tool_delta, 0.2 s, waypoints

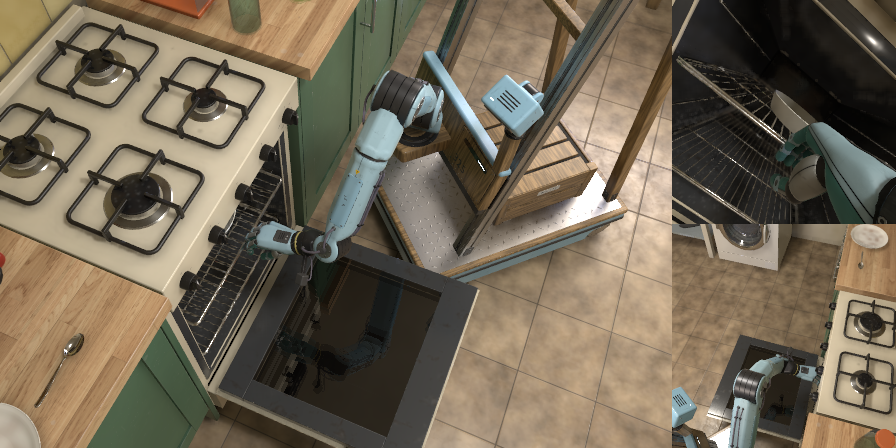R -186 1488 797, -44 88 15, -84 -47 28, 19, tips 15 30 124, 21 63 125, 4 65 125, -12 64 122, -27 66 109. Camera 2012, 1 86 51, 100 -1 0

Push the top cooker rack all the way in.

R499510505500500500501t501500500i500500500m500502500r500500500l500500500
